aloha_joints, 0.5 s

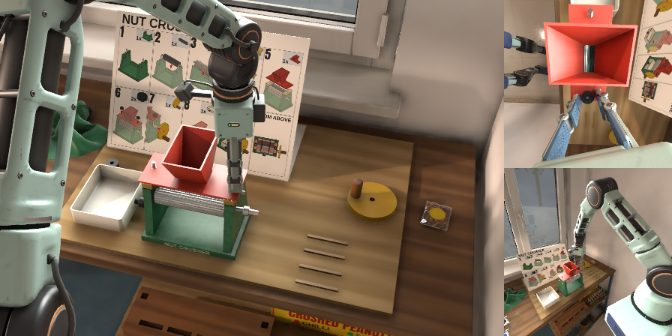R joints -28 44 -26 96 25 46 48, 549 84 180, 0 0 -100, 84 55 0, 34. Torso joints 449. Base. Camera -100 -344 948, 61 37 -70, 52 -85 0
[-0.491, 0.772, -0.456, 1.672, 0.437, 0.804, 0.830, 0.25, 0.449, 0.000, 0.000, 0.000]

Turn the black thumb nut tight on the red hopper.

[-0.297, 0.729, -0.188, 1.673, 0.182, 0.760, -0.056, 0.25, 0.449, 0.000, 0.000, 0.000]
